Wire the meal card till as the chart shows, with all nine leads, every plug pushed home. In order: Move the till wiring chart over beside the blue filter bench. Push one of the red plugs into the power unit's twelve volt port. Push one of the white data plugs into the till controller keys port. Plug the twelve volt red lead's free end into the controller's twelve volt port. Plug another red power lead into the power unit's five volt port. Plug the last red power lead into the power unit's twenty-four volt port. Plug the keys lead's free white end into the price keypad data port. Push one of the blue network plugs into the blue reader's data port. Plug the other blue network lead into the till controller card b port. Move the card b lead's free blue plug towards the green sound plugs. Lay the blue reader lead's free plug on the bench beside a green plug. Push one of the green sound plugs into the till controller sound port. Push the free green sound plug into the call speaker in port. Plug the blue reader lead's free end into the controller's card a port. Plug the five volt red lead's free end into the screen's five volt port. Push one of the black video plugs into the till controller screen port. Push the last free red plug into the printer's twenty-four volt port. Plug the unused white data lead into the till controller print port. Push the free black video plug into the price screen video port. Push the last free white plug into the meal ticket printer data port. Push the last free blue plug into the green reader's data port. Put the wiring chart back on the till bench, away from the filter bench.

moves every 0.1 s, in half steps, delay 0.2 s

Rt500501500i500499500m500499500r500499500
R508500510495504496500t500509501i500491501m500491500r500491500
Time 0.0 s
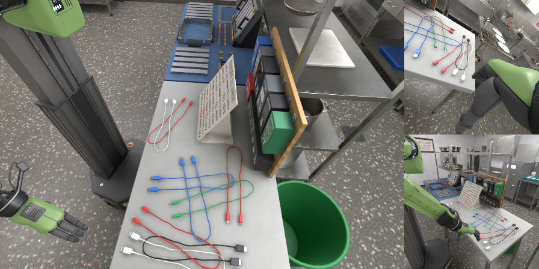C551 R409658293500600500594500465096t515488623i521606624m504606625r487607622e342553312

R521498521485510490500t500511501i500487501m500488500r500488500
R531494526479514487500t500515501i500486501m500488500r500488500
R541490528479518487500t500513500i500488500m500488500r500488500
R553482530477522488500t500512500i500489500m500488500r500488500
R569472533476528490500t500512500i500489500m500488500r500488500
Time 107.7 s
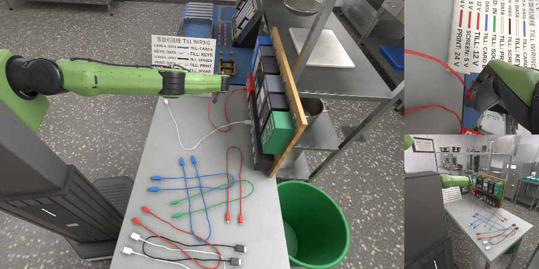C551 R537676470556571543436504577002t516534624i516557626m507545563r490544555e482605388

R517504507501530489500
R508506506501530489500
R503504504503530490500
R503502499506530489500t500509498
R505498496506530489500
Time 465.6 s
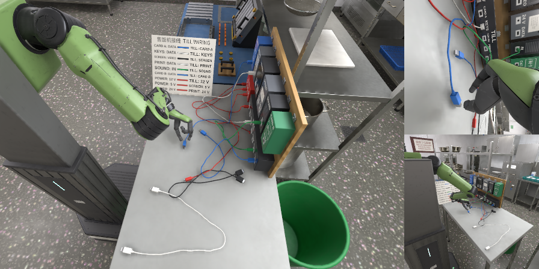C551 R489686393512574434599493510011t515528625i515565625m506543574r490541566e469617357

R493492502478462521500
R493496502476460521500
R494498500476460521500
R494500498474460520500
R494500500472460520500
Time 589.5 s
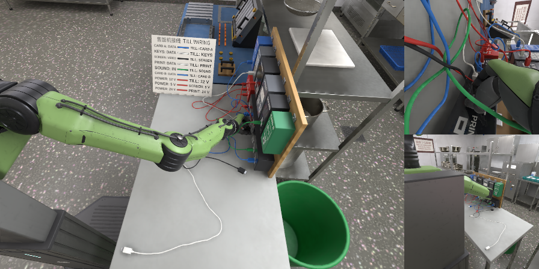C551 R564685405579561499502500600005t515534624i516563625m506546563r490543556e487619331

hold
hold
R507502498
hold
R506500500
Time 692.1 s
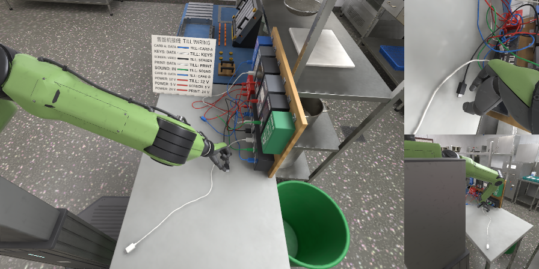C551 R534688360554574459539521589016t515525625i515569626m506544574r490540566e490585316

R500488494504528484500
R501488492502530484500
R502488490502530484500
R502488488501530485500
R505490487501532485500
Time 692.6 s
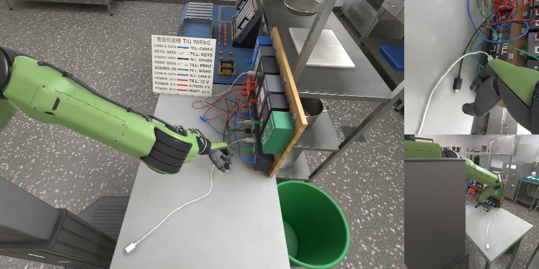C551 R534685357552567447563512577021t515522625i515572626m506544574r490540566e487593315

R506492483501532485500
R505492481499532487500
R505494481498532489500
R506494479498530489500
R507496475498530489500
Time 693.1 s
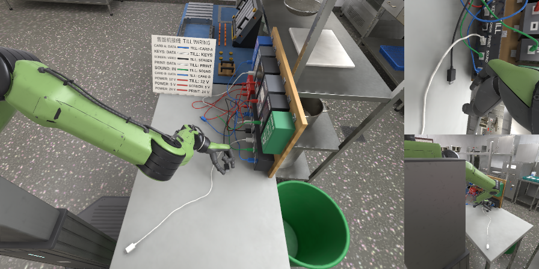C551 R535683352541562433584503554021t515522625i515572626m506544574r490540566e483602316

R508496473496532488500
R509498471495532490500
R510498467495532490500
R509500463495532490500
R509502463495530492500
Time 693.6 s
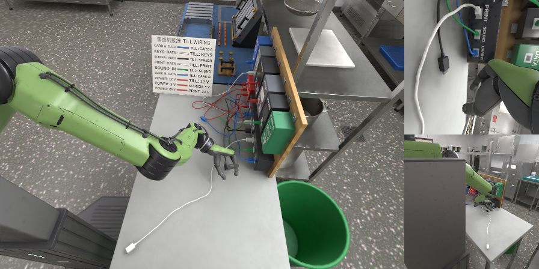C551 R537682344525556421596495527021t515522625i515572626m506544574r490540566e479610321

R507502464494526493500
R504500478497516497500
hold
R500498500500500500500
hold
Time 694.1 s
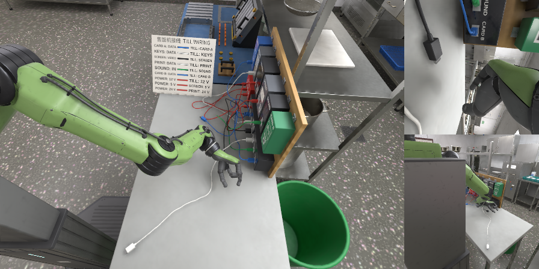C551 R538683337512552415599491508021t515522625i515572626m506544574r490540566e477613325

B501500500
B510500502
R500500500 B525500506
B539500510
B546501512
B545501512
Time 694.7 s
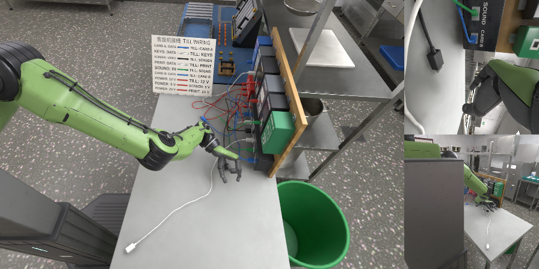C551 R538683347513552416599491510021t515522625i515572626m506544574r490540566e477613336

R498498499 B535500508
B519500503
hold
hold
hold
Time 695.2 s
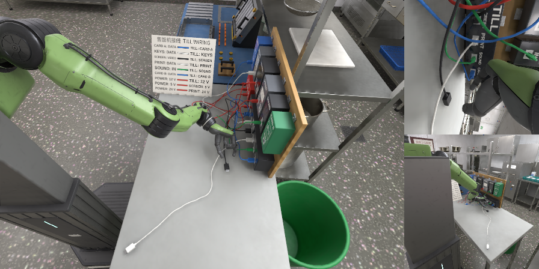C551 R537683369515552416599491513021t515522625i515572626m506544574r490540566e476613354

hold
hold
hold
hold
hold
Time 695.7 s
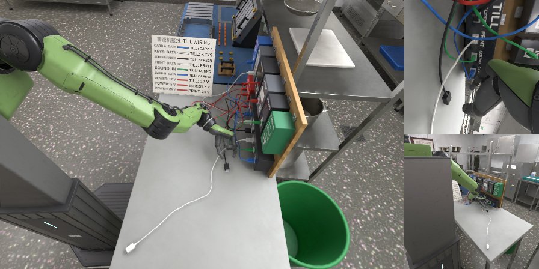C551 R537683368516552416599491513021t515522625i515572626m506544574r490540566e476613354

hold
R499502502
R498520504505500504500
R498536504508502508500
R499526502
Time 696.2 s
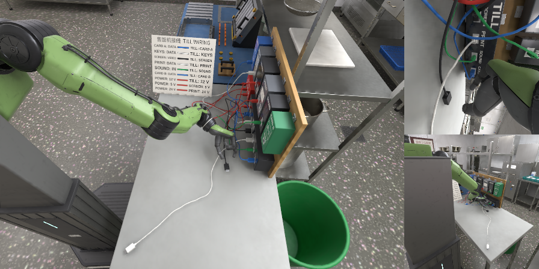C551 R537685368515553417599492512021t515522625i515572626m506544574r490540566e476614354

hold
hold
R500500500
R501502498
R501512492498500504500
R500522485498502506500
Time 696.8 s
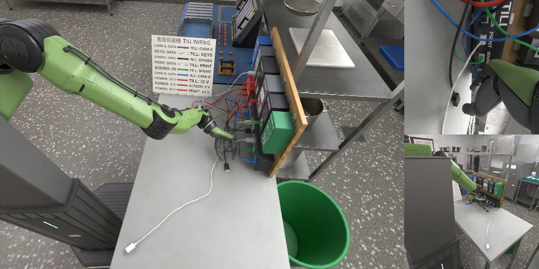C551 R536688369513555418599494511021t515522625i515572626m506544574r490540566e475616356

R501524483500502504500
R502524486503500503500
R499520491506500502500
R500516496t500506500i499495500
R500512496504500502500
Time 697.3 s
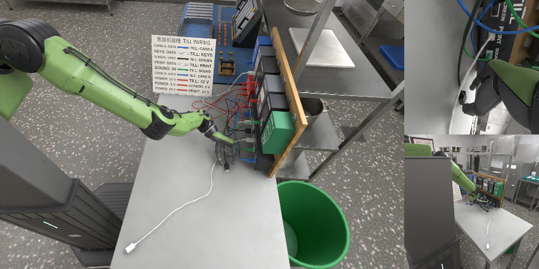C551 R537694365510556418599498511021t515522625i515572626m506544574r490540566e473618357

R499508497t500506500i500494500
Rt500505500i500494500
R500502500t501505500i501494500
Rt501505500i501494500
Rt501501500i500497500
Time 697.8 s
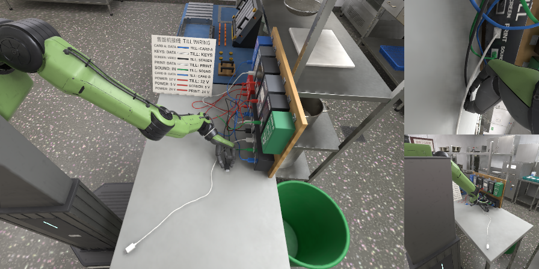C551 R537696364509558419599498510011t514528625i515566626m506544574r490540566e472619357

Rt501507498i501492498m500500499
Rt502512496i502486495m500500497r500500497
R500500500t503519494i504481493
R498496499498500499500t504526490i505475489m500500497r500500497
R498488499496500498500t503527490i504475489m500500497r500500497
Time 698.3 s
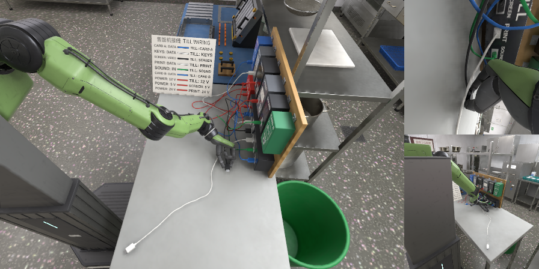C551 R537696364509558419599498510007t514531624i515562626m506544572r490540564e472619357

R500476500493500497500t503524491i504477491m500500497
R499468502491500496500t502516495i502485495m500500497r500500497
R499462502491500496500t504512497i499488496m500500497r500501497
R499464502489500495500m500500497
R498476499m500500497r500501498
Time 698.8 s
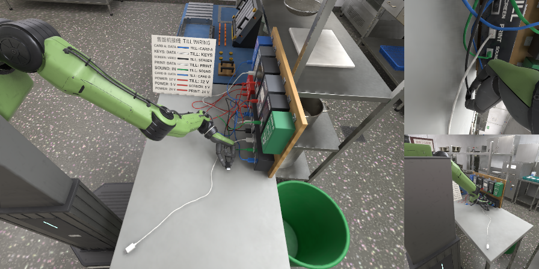C551 R537691364511554416599497511006t514531624i515562626m506544568r490540560e474616355

Rt501514496m500500497r500501498
hold
hold
R500494500m500501499r500501499
R500482500e499482502
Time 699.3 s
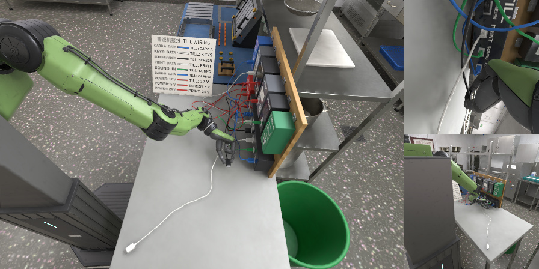C551 R537686364512550414599496511007t515531624i516562626m507544564r490542557e475615355

R500466500e499464502
R498452499e500454500
R498448499e501454498
R498450499e501454498
R498460499e497458501
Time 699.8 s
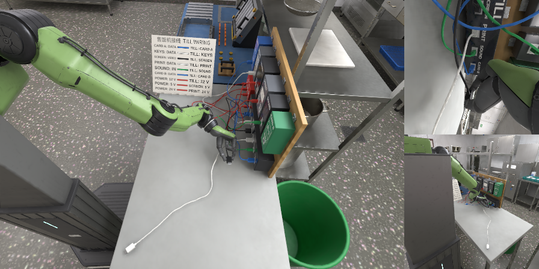C551 R537678364512550414599495511007t514531624i516562626m507545563r490543556e475606355

R501476498e497474501
R500492500
hold
hold
hold
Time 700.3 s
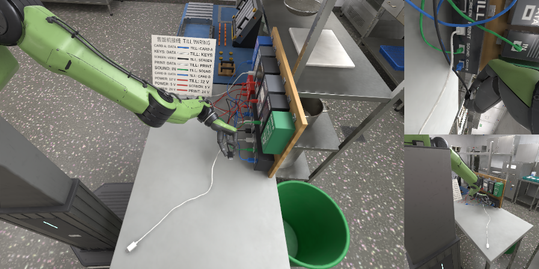C551 R536671364511550414599496511007t514531624i516562626m507545563r490543556e475600355

hold
R494472515499500493500
R489446532498498488500
R486438540499496487500
R484442543501494487500t503516495i502485495
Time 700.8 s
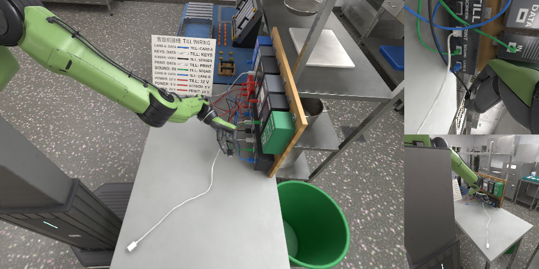C551 R536666368514549414599491512007t514531624i516562626m507545563r490543556e477598354

R485444546502490490500t503519494i502482494
R487448551503488493500t503522492i503480492
R488454554504486495500t503524491i504477491
R491456559505482498500t504526490i505475489
R492462560504478500500t503524491i504477490
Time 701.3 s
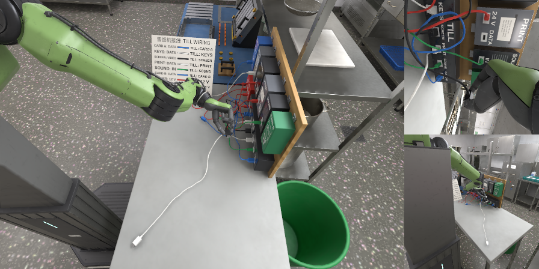C551 R532651381527550418596483521007t515531624i515561626m507545563r490543556e481591354

R493468558506476502500t502516495i503484494m500500499
R497474555506476502500t502513496i502488496
R497478553503474503500
R499482549503474503500
R502484548503476503500t501513496
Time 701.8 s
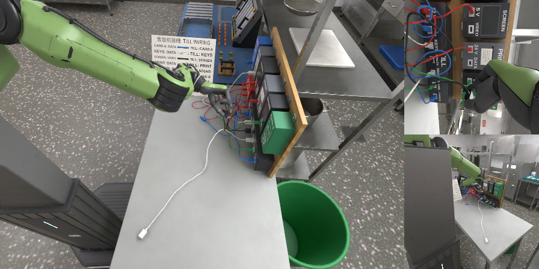C551 R532643396542554427591483539007t515531624i515562625m507545562r490543556e485586356

R502486546500476504500
R502488546500474504500
R505492545500474504500
R506494542498474504500
R510494539498474504500
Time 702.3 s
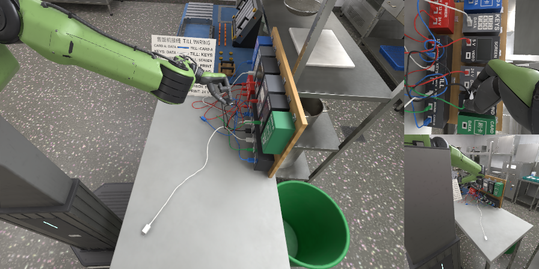C551 R533639410557557441578487561007t515531624i515562625m507545562r490543556e488579358

R510496539498476504500
R512496538497476503500
R513498536497474503500
R516500535497474503500
R518502534495476502500
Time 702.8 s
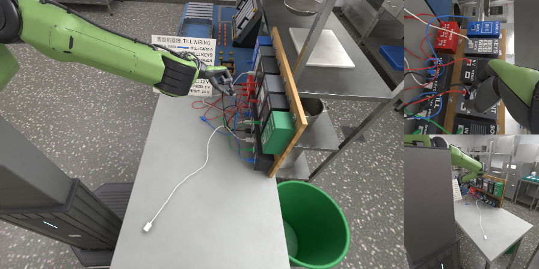C551 R537638421567558454561491579007t515531624i515562625m507545562r490543556e490574359

R520502530495476502500
R523504529495474502500
R524506525495474502500
R525506523497474503500
R528506520497474503500
